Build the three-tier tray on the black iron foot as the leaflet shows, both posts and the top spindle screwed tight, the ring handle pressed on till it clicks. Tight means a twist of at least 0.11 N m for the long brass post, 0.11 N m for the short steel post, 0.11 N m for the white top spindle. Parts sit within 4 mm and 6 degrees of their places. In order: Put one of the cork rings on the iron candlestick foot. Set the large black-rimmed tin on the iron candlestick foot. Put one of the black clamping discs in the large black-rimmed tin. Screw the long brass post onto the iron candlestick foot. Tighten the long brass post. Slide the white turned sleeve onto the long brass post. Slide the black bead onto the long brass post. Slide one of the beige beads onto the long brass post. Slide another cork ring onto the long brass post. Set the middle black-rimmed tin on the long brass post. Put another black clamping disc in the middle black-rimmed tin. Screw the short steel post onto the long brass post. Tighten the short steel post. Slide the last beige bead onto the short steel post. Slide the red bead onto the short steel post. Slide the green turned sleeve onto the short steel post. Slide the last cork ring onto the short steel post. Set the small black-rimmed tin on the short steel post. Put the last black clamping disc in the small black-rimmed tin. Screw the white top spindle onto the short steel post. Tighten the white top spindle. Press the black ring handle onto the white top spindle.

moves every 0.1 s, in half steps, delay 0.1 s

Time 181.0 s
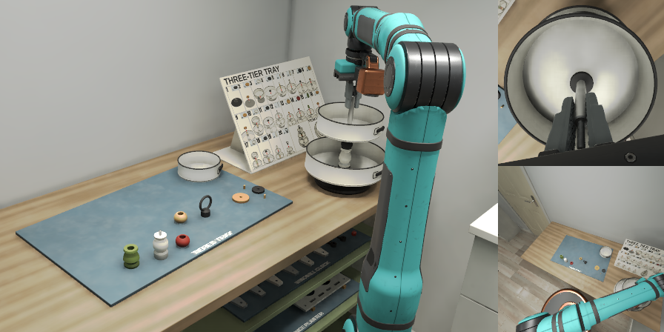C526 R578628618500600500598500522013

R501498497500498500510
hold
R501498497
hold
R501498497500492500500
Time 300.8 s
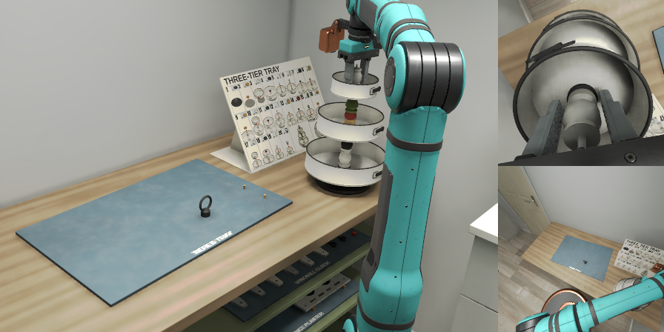C526 R578613618501600501419501441042

R499498498500500500460
R499498498500500500460
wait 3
R501498497500500500460
hold
R501498497501506502500
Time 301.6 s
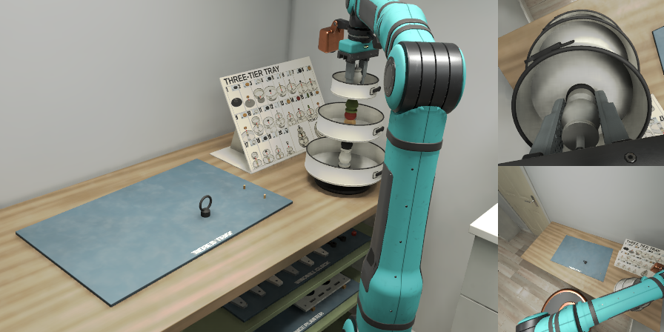C526 R578613618501600501419501441032

R501498497501542502500
R501498497501584502500
R501498497501620502500
R501498497501636502500
R501498497501642502500
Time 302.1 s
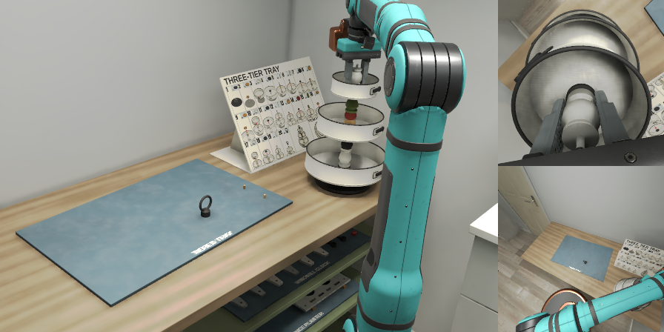C526 R578613618501600501402501478032

R501498497501644502500
R501498497501646502500
R499498498504646503500
R499498498504646503500
R499498498503646501500
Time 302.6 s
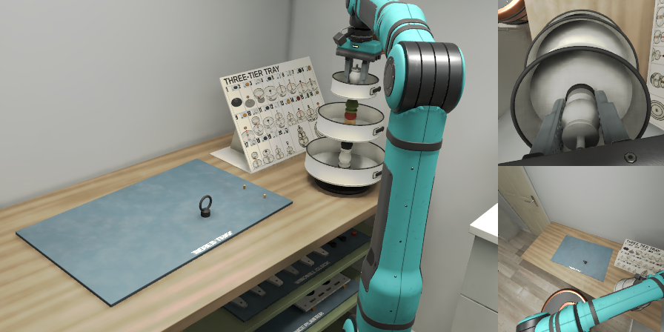C526 R578613618501600500425501566032

R502498499503646501500
R502498499503644501500
R502498499503628501500
R500498500503606501500
R500498500503580501500
